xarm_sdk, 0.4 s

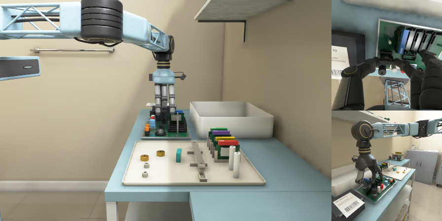R 675 362 87, 0 -3 -100, 21 -98 3, 35, tips 0 -30 176, 30 95 176, 0 28 178, -30 95 176. Camera 830 -856 321, -12 97 -20, 99 12 0
arm.set_servo_cartesian([675.3, 362.5, 86.6, 178.2, 0.3, 11.9])
arm.set_gripper_position(193)
arm.move_thumb(0.0, -30.2, 175.6)
arm.move_index(30.3, 94.8, 175.7)
arm.move_middle(0.0, 27.6, 177.7)
arm.move_ring(-30.3, 94.9, 176.0)

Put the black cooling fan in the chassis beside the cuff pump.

arm.set_servo_cartesian([675.2, 364.0, 74.5, 178.4, 0.1, 11.9])
arm.set_gripper_position(111)
arm.move_thumb(0.0, -19.4, 172.4)
arm.move_index(30.3, 94.4, 175.8)
arm.move_middle(0.0, 10.1, 172.1)
arm.move_ring(-30.3, 95.2, 175.9)
